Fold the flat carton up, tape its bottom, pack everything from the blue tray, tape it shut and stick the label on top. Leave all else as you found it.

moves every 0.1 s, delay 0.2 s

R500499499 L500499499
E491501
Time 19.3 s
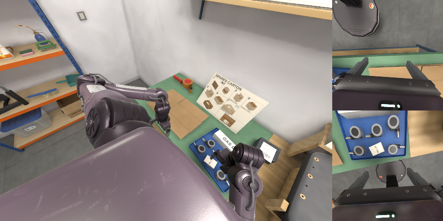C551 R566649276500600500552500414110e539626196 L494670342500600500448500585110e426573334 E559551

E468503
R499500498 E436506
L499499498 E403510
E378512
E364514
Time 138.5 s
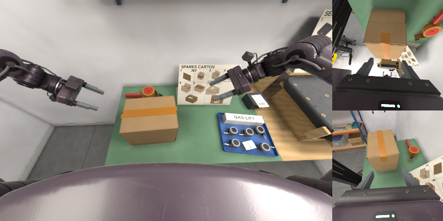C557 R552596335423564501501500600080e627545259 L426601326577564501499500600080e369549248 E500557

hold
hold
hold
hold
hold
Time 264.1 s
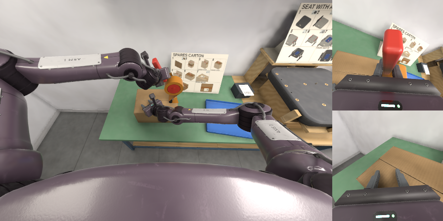C557 R466647356444550567576499565037e578588297 L494601369528558576591458499022e405543300 E500557

R504511491 L429516501500500484500
L429516501500500486500
L431517501500499487500
L434517502500499488500
R504511498 L438516501500500489500
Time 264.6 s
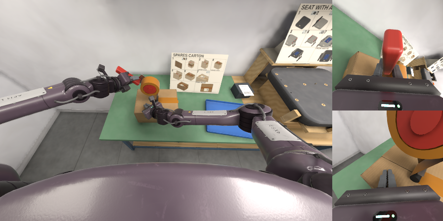C557 R467647353445550567577498564000e579589297 L455608370547545576571430498022e375552266 E500557

L444514501499499492500
L453511500499499495500
L473506500
L492503500
hold
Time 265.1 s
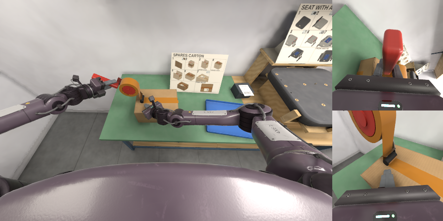C557 R467647353446550567577497564000e579588297 L425615370555535576555416499022e371554251 E500557

hold
L487506500500499499500
L474511500500499495500
L471511500500500494500
L475509500500500496500
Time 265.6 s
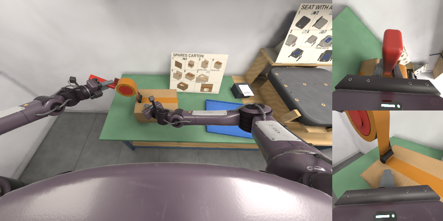C557 R467647353445550567577497564000e579588297 L420616370556533576552414499022e370555251 E500557

L483505500
L491503500500499502500
L496503500
L499503500e500498504
L501501501
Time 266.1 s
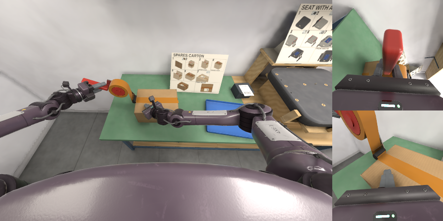C557 R467647353446550567577497564000e580588297 L410620370557530576546411500022e371556251 E500557

L501501501
hold
hold
hold
hold
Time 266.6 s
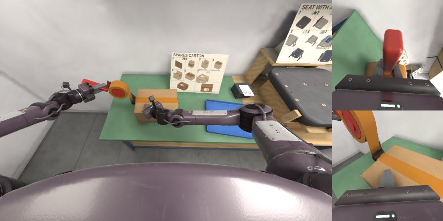C557 R467647353446550567577497564000e580588296 L409622370557531576548412500022e371556252 E500557

L502497500500500498500
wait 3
L504498500
L506500500
L507503499
L506506499
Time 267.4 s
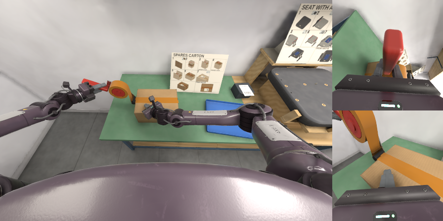C557 R467647353446550567577497564000e580588296 L410621370556531577548413500022e371556252 E500557

L505509499
L504511499
L504512499
L504512499
L504512500
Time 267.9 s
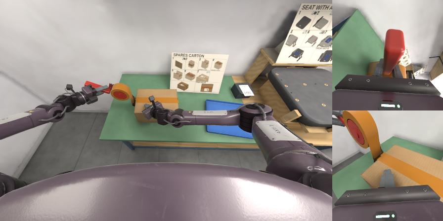C557 R467647353446550567577497564000e580588296 L410627370556531577549413500023e372557254 E500557

L504510500
L504505499
hold
hold
L512489500500501504500
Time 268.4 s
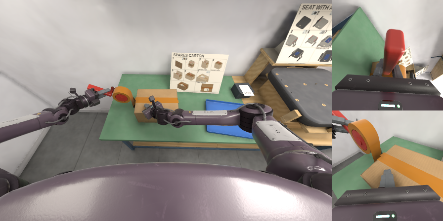C557 R467647353446550567577497564000e580588296 L410633370556531577549413500023e373560257 E500557

L521480500500501512500
L525476500500500515500
L525478499500500515500
L525480499500501515500
L524483499500501514500
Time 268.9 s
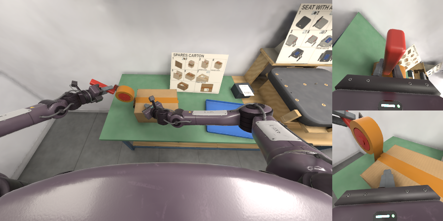C557 R467647353446550567577497564000e580588296 L418626370548543577566425500023e371555254 E500557

L516489499500501507500
L507495499500501500500
hold
hold
R508500494 L498496499
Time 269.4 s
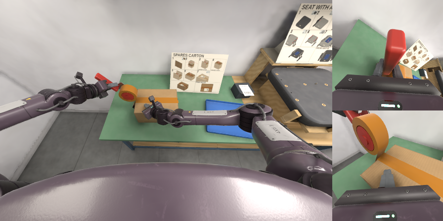C557 R467647353446550567577497564000e579588296 L425620370539551577580440500023e371553253 E500557

R515487491499499496530 L494493499500501498500
R527472493501498493500e525481500 L489489499500500500500
R539464493503498489500e532472499 L486486498
R551467496505497484500e536470494 L485481498501500501500
R558473500507495480500e536469490 L485477498501500502500
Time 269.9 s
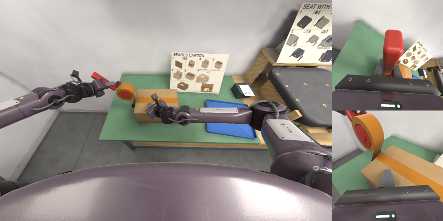C557 R476639349449554567575491565000e587584295 L421617369540552576580440499022e371552249 E500557

R561476503507495478500e533469488 L487474499500499503500
R561476504507496477500 L491471500500499503500
R561476504507495477500 L495469499500500502500
R562476504507495476500 L498467498501500502500
R563476503507496476500e523475479 L499467498501500503500
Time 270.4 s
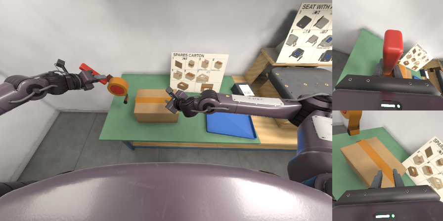C557 R507625350466562570559456568030e606568289 L414604369536554576583445500022e369551244 E500557

R562475503507496477500e523476476 L498468499500500503500
R562475504507495477500e522481470 L499470500500500502500
R561475504507495477500e521484467 L500473499501499502500
R558476503507496479500e518486465 L500477499501499502500
R553478502506497481500e515492467 L499480499500500501500
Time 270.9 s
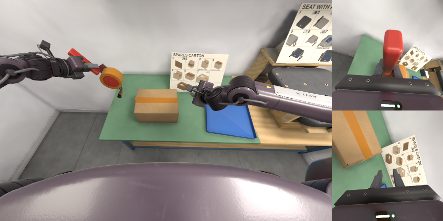C557 R540612353487563577526427564030e621555274 L412588369533556576587450499022e369549243 E500557

R542482502504498485500 L500485499
R529488501503498490500 L500489499501500500500
R515494500502499495500 L500494499
R505498499 L500496498500500500500
hold
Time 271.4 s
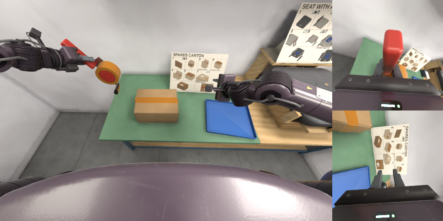C557 R563602354500558582500418558030e628551257 L412580370531556577588453499022e369548244 E500557

hold
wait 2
R501499498 L501499498
L501499497
hold
hold
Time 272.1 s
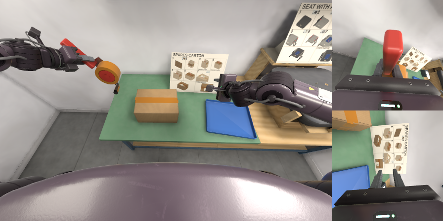C557 R563602354500557582500418557030e629551256 L412580369531557576588453499022e369548244 E500557

hold
B501502497
B503509490
R501500499 B506519479
B510529468
B514538458
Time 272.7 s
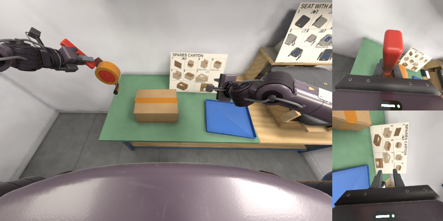C557 R563602354500557582500418557030e628551256 L411580369531557576588453499022e368548244 E500557

B517545450
B519550443
B521554438
B522556434
B522557433
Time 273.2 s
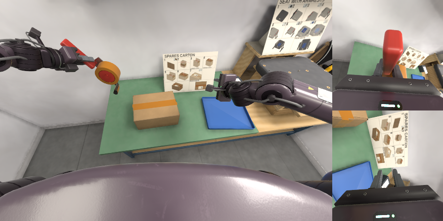C557 R563602355500557582500418557030e629551256 L412580370531557576588453499022e369548245 E500557

B522557434
B521555437
B520551442
B517546448
B514538456
